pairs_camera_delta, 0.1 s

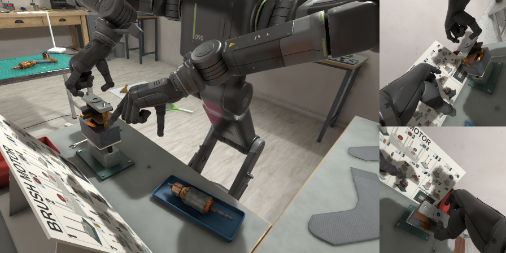R -257 -84 613, -7 85 52, -70 33 -64, 30, tips 16 16 107, 16 78 107, 7 43 74, -10 40 66, -21 39 60. L -124 0 531, -37 82 43, 91 22 35, 72, tips 15 13 123, 15 -105 124, 6 -43 74, -10 -40 66, -21 -39 59. Base. Camera 1303, 6 -85 -52

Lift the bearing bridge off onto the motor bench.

R: position x=-1 y=+5 z=+3 grip=+1 thumb thumb_x=+0 thumb_y=+0 thumb_z=+0 index index_x=+0 index_y=+1 index_z=+0 middle middle_x=+0 middle_y=+0 middle_z=+0 ring ring_x=+0 ring_y=+0 ring_z=+0 little little_x=+0 little_y=+0 little_z=+0 | L: position x=+0 y=+0 z=+0 grip=-1 thumb thumb_x=+0 thumb_y=+0 thumb_z=+0 index index_x=+0 index_y=-1 index_z=+0 middle middle_x=+0 middle_y=+0 middle_z=+0 ring ring_x=+0 ring_y=+0 ring_z=+0 little little_x=+0 little_y=+0 little_z=+0 | base forward=+0 left=+0 turn_left=+0.0
